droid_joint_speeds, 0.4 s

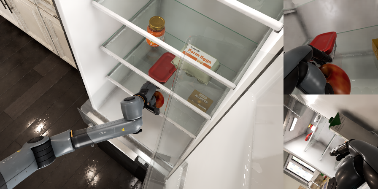R joints 11 17 1 136 -84 65 -119, 319 -10 1358, -47 87 15, 88 47 2, 96, tips 17 -13 122, 29 106 124, 6 107 125, -18 107 121. L joints 20 40 -1 66 -1 -53 82, 648 621 956, 41 5 -91, -31 -93 -19, 96, tips 17 10 123, 29 -103 125, 6 -104 125, -18 -104 121. Torso joints 742. Camera 482 160 1894, 10 46 -88, 99 -14 4

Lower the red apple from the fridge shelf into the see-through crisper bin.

[0.00, 0.00, 0.00, 0.00, 0.00, 0.00, 0.00, 0.00, 0.000, 0.000, 0.000, 0.000, 0.000, 0.000, 0.000, 0.000, 0.000, 0.000, 0.000, 0.000, 0.00, 0.00, 0.00, 0.00, 0.00, 0.00, 0.00, 0.18, 0.001, -0.014, 0.002, -0.004, 0.035, 0.001, 0.000, 0.034, 0.000, 0.004, 0.036, 0.000, 0.000]
